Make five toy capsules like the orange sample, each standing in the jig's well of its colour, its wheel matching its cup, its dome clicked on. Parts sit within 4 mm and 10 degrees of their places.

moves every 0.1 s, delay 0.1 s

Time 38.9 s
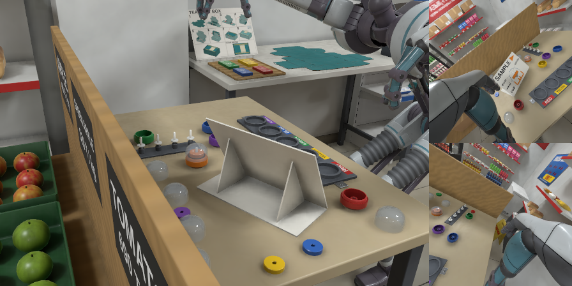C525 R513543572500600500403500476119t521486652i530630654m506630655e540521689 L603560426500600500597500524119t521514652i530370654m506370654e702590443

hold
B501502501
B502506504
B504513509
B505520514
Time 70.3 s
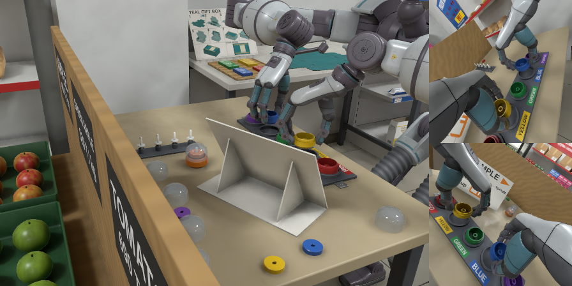C525 R545605515499600500429499430048t522523653i530591655m506591655e528552644 L563605477499600499597501474048t522477653i530408655m506409655e676557396

R500507500e499503501 L500507500
hold
hold
hold
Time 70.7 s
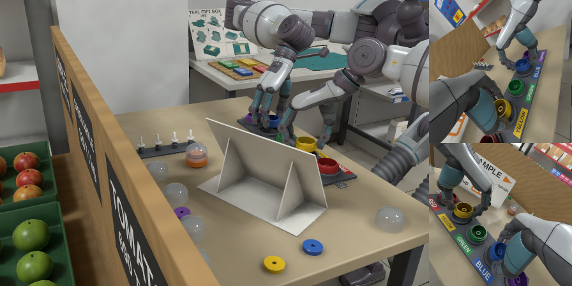C525 R546607515500600500429500430048t522523653i530591655m506591655e528553643 L563607477500600500596500474048t522477653i530408655m506409655e677558396

hold
hold
R499503500 L500503500
R499506500 L500505500
R500508500 L501507500
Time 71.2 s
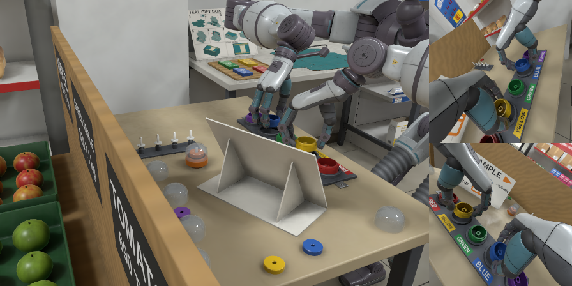C525 R546608515500600500429500430048t522523653i530591655m506591655e528554643 L564608477500600500596500474048t522477653i530408655m506409655e677558396

R500508500 L500508500
R500507500 L500507500
R500505500 L500505500
R500503500
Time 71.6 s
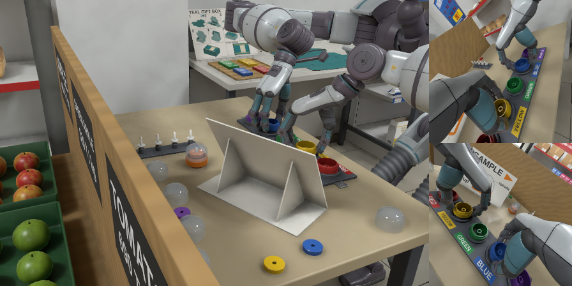C525 R546611515500600500429500430048t522523653i530591655m506591655e528556643 L564611476500600500596500474048t522477653i530408655m506409655e677560396

L500501500
hold
hold
R500500500t501507499i500496499m500497499 Lt500493499i500505499m500503499
R500501500t500501500i500499500m500499500 L500501500t500501500i500501500m500501500
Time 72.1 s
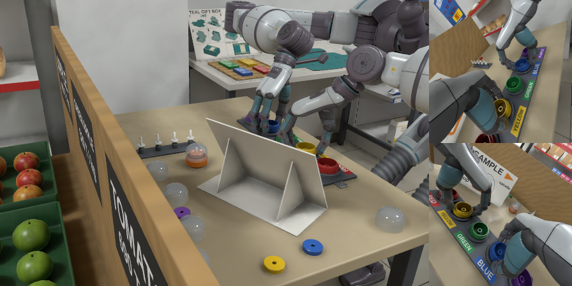C525 R546611515500600500429500430048t522523653i530591655m506591655e528556643 L564612476500600500596500474048t522477653i530408655m506409655e677560396

Rt500499500i500501500m500501500 Li500499500m500499500
hold
Rt500499500i500501500m500502500 Lt500499500i500498500m500498500
R500500500i500501500m500502500 Lt500501500m500498500
